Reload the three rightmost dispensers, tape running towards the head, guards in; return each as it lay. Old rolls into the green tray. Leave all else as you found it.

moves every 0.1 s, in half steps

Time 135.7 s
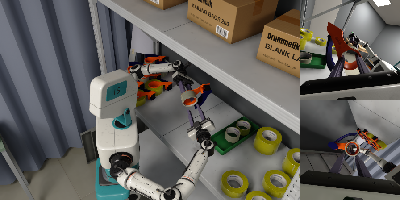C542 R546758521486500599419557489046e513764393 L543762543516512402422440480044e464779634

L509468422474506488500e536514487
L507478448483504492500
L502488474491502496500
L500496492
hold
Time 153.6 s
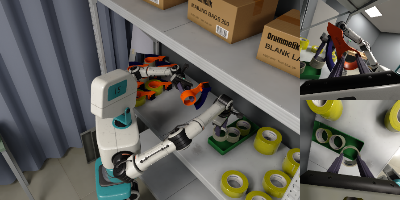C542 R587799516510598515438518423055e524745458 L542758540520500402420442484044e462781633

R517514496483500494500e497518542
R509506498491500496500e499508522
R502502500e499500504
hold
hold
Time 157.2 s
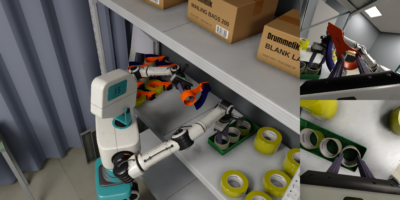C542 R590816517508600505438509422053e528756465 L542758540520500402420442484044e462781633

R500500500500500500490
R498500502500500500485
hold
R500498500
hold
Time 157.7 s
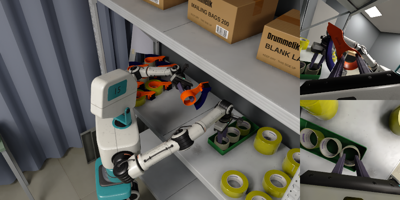C542 R590816517508600505438509422029e528756465 L542758540520500402420442484044e462781633

hold
hold
R500490498
R501474496
R501462478
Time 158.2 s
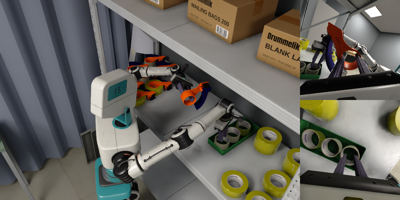C542 R590812516508600505438509422030e527755466 L542758540520500402420442484044e462781633

R502456451498500502500
R504462423497500503500
R506472405497500505500
R506482397497500505500
R506486395497500505500
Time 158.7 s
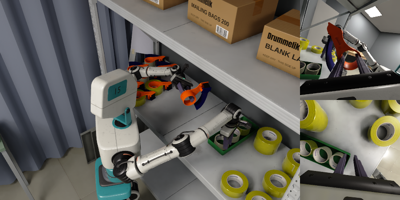C542 R592804493505600503438505422030e528749451 L542758540520500402420442484044e462781633

R505494395497500505500e496486434
R506504395e494488431
R506510395497500503500e494498431
R507512393
R507514393497500503500
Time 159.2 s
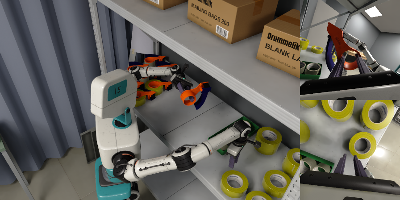C542 R594806464502600501438502422030e526747431 L542758540520500402420442484044e462781633

R506512397
R506510415
R505506440500500502500
R503504468
R500502490
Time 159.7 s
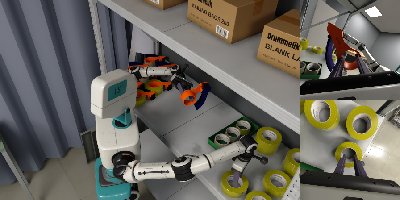C542 R596808447500600501438501422030e525750421 L542758540520500402420442484044e462781633

hold
hold
hold
hold
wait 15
R499512506
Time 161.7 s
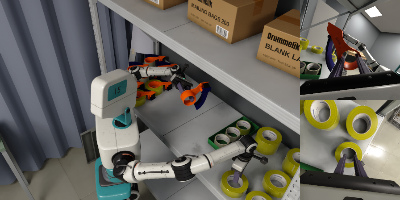C542 R595808447500600500438500422030e525750421 L542758540520500402420442484044e462781633

R498526510
R495540511
R496546509
R499536506e505518489
R500522502e504516491
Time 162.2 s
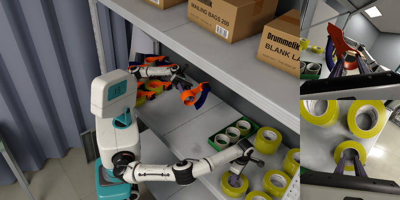C542 R595818449500600500438500422030e526753419 L542758540520500402420442484044e462781633

R500510500e503510495
hold
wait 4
R500502500500500500538
hold
hold
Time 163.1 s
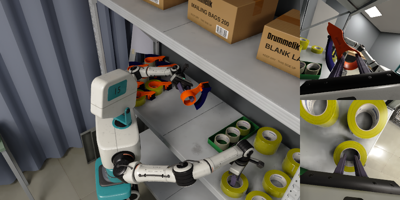C542 R595819449500600500438500422030e526755418 L542758540520500402420442484044e462781633

hold
hold
R500498500
R500486500
R500468500
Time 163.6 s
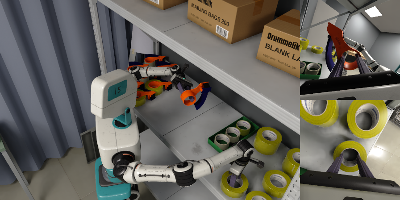C542 R595818449500600500438500422055e526754418 L542758540520500402420442484044e462781633

R497438503
R492420510504500501500
R482426527516502503500
R473444539523502505500
R465456548529502506500
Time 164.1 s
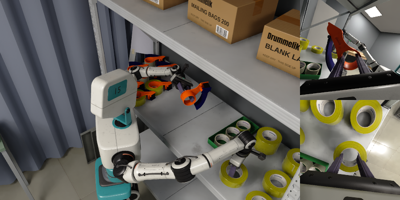C542 R591802454497599510437507423055e525750419 L542758540520500402420442484044e462781633

R459462557533500507500
R459462559535500508500
R459462559535502510500e486500470
R459462557535502510500
R459462557535502510500
